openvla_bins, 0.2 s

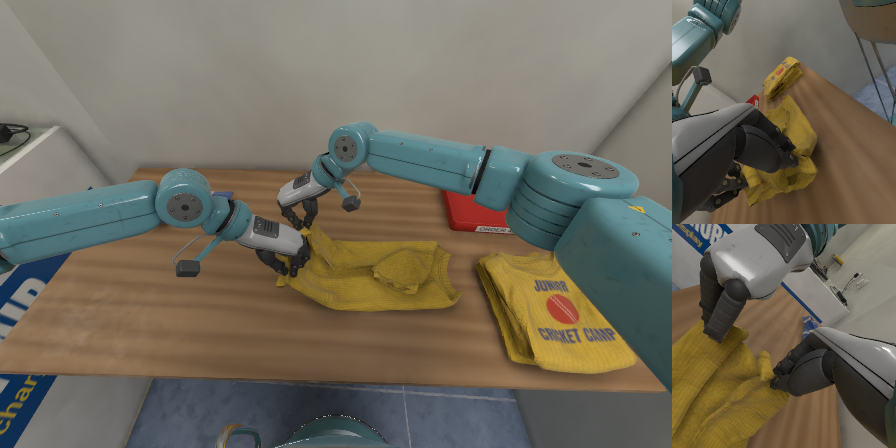R -75 1 582, 0 64 77, -100 -7 6, 0, tips 15 38 125, 22 51 126, 6 50 126. L -85 86 511, 9 64 77, -99 12 1, 0, tips 15 -35 126, 21 -50 126, 5 -52 126. Base. Head 0 50. Camera 580, 0 -64 -77

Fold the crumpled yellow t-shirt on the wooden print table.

129 128 127 128 128 128 0 128 128 128 128 128 128 128 128 128 128 128 128 128 128 128 0 128 128 128 128 128 128 128 128 128 128 128 128 128 128
